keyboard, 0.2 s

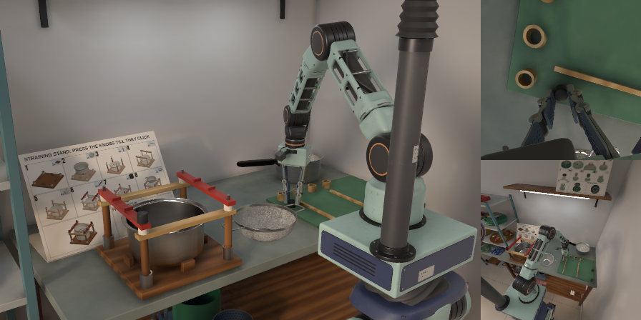R 177 659 1582, 0 100 0, 92 0 -39, 24. Base. Camera 1551, 0 32 95, 100 -1 0

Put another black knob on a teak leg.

> r4 s1 x23
